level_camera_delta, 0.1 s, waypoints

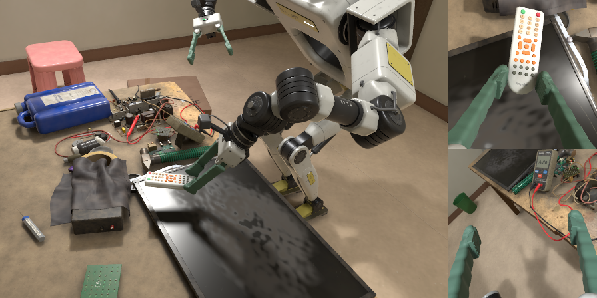R -7 558 1274, 10 43 -90, -94 32 5, 124. L -29 634 724, -60 80 3, 1 -3 100, 40. Camera 1425, 4 60 80, 100 -7 0

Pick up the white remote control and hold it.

R500499501500500500500 L551509504504507496486
